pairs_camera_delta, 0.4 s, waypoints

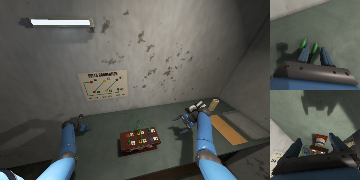R 352 297 789, -57 62 53, 34 77 -53, 94. L -453 355 922, 24 39 89, 91 24 -35, 39. Base. Camera 839, 0 -83 -56

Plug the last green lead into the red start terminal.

R: position x=+0 y=+0 z=+0 | L: position x=+0 y=+9 z=+6 rotation rx=+0.0 ry=-0.4 rz=-0.3 grip=-8 | base forward=+0 left=+0 turn_left=+0.0
